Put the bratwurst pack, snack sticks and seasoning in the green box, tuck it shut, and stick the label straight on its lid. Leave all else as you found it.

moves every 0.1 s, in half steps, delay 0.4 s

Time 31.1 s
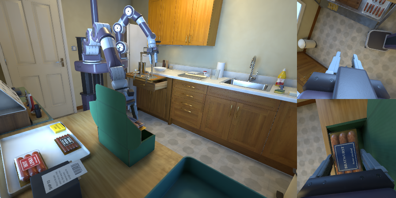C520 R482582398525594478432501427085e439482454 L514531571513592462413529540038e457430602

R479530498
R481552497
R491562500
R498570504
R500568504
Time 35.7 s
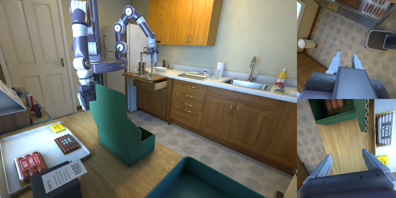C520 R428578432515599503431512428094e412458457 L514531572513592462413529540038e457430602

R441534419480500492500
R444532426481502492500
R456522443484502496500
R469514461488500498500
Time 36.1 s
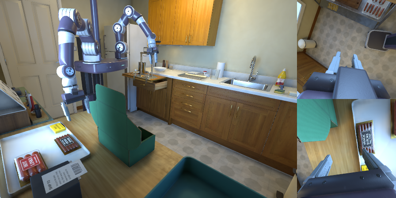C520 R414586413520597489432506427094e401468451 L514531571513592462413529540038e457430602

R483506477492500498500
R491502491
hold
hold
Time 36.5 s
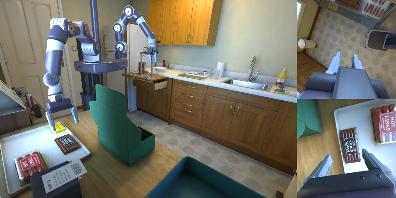C520 R404592400524595480432502427094e392479448 L513531571513592462413529540038e457430602

hold
R508520493498500499473
R517542484498500499460
R521556482500500500460
R521554482499502502477
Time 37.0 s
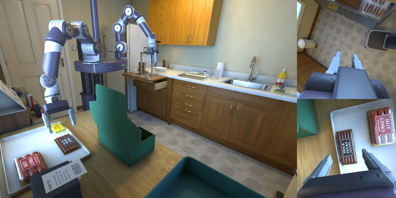C520 R402593397525594477432500427094e390481447 L514531571513592462413529540038e457430602

R515546490
R505532494
R495516493498500499500
R486510488
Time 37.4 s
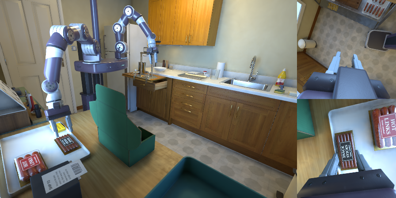C520 R405601394525594477432500427052e392489445 L514531571513592462413529540038e457430602

R480512483
R481508481500500500503
R485496490
R491482500500500500530
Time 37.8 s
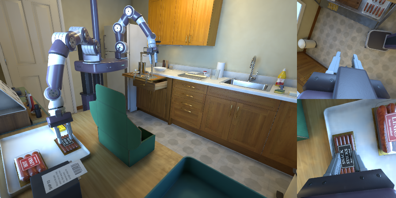C520 R406607392525594476431500427038e393496443 L514531572513591462413529540038e457430602

R490466511
R488456519499500502518
R487462520
R490472515500500500500
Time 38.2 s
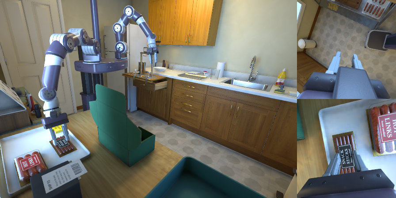C520 R403607388525594476431500427041e391497443 L514531572513592462413529540038e457430602

R493486510
R495492504
hold
hold
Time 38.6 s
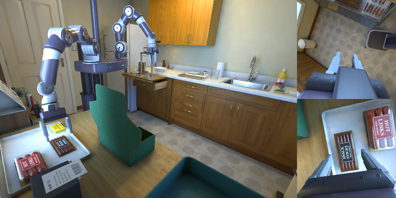C520 R401601390525594476431499427088e389489444 L514531571513592462413529540038e457430602

hold
hold
R504516500500498500500
R508534497503498499500
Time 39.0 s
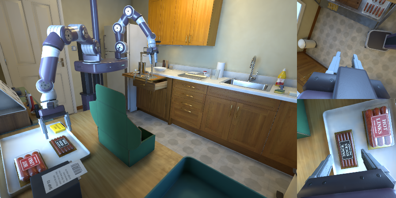C520 R400598392525594476431499427088e389487445 L514531571513592462413529540038e457430602

R512544495
R511542492
R511538492
R509530496
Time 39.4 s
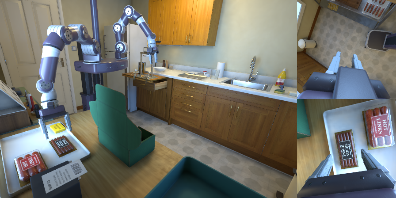C520 R400599392525594476432499427088e389488445 L514531572513592462413529540038e457430602

R505516498
hold
R500500500498500499460
R499500502500500500460
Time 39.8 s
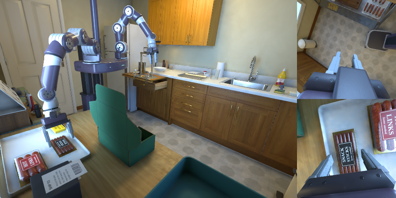C520 R402608390525594478432501426088e390498443 L514531571513592462413529540038e457430602

R501500503500500500460
R501500503500500500490
R501500503500500500490
R501500503500500500490
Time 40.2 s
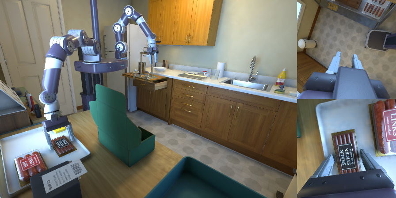C520 R403611389525594477432500427083e391500443 L514531572513592462413529540038e457430602

hold
hold
hold
hold
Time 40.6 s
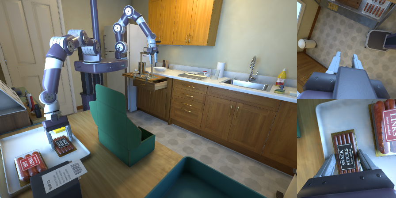C520 R403611389525594477432500427071e391500443 L514531571513592462413529540038e457430602

R501474503
R500446504
R499420506
R500412518502498501500
R502422548508498502500
R504440579512500502500
R503464601517500502500
R503478615520500501500
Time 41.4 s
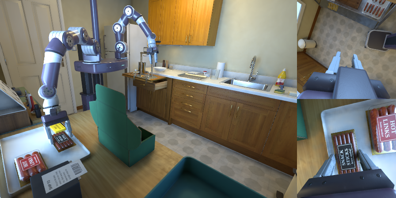C520 R403604389525594477432500427071e391491443 L514531571513592462413529540038e457430602

R505486620520500501500
R507488619519498503500
R517484618520498504500
R533478610520500504500
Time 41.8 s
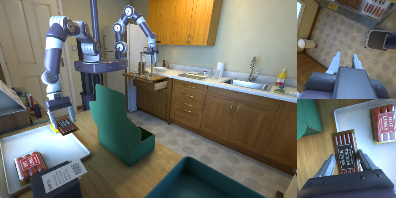C520 R404590403524596483432504427071e392475448 L514531571513592462413529540038e457430602

R557472589521500502500
R580468562521500502500
R597464539519500503500
R603462527514498503500
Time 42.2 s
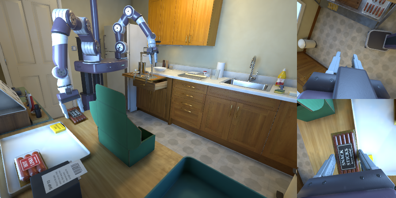C520 R405587427522598495432512427071e393467454 L513531571513592462413529540038e457430602

R606462517506498501500
R604462512496500498500
R604470496488500496500
R602480474483500493500
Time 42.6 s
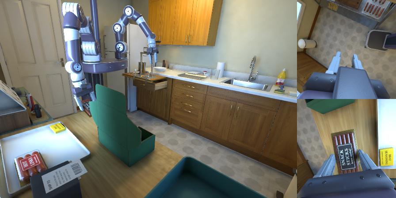C520 R420582440519598509431520430071e405460457 L514531572513592462413529540038e457430602

R591496446482500495500
R581510423480500494500
R573518412482500495500
R572518409480500494500
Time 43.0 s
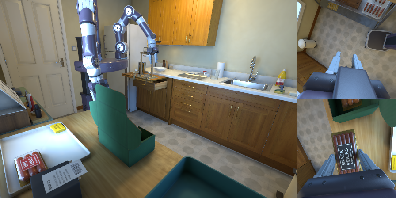C520 R439576443518598509432519430071e420455462 L514531571513592462413529540038e457430602

R570518410480500494500
R571518413480500496500
R568516414481500497500
R565514419482500495500
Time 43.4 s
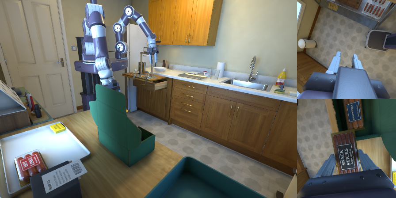C520 R460577428521598496432512427071e429461460 L514531572513592462413529540038e457430602

R549512437484500496500
R534506457488502496500
R518500478
R509496491496500498500
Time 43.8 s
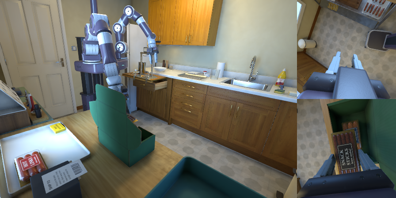C520 R474581410523596485433505426071e436473456 L514531572513592462413529540038e457430602

R503496499
hold
hold
R489512487
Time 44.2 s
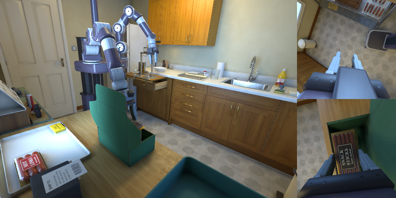C520 R482584401525594478432501426071e439481454 L514531571513592462413529540038e457430602

R481530476498500499500
R482550479
R489562487
R495564497
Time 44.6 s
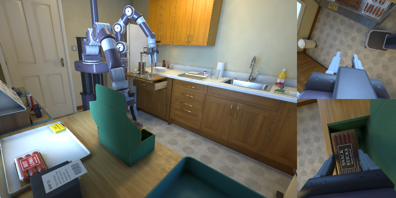C520 R483584400525594477433500426071e439481454 L514531571513592462413529540038e457430602

R499556502
R500544504
R498532504
R499514502
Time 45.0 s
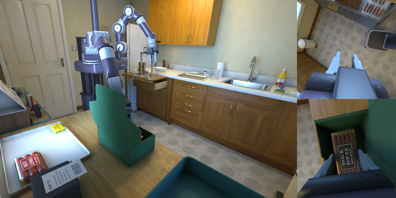C520 R480595395525594477433500426071e438491451 L514531571513592462413529540038e457430602

R498504504499500502512
hold
hold
hold
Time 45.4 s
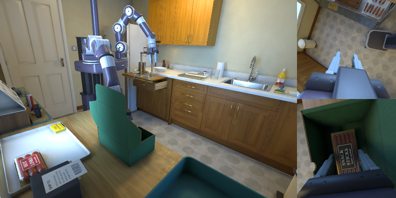C520 R480604395526594477433500426071e438501450 L514531571513592462413529540038e457430602

hold
hold
R500478504
R501448507
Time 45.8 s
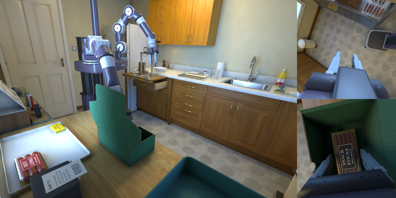C520 R480604395525594477433500426083e438501451 L514531572513592462413529540038e457430602

R503420508
R499410515502498501500
R488410532505498503500
R473420551510500503496
R456442574513500505500
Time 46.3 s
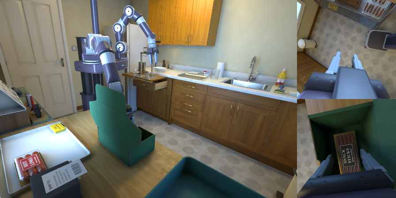C520 R480600396525594477433500426083e439497451 L514531571513592462413529540038e457430602

R441462591519498508500
R430474594520498508500
R422478592521498507500
R415480584523498508500
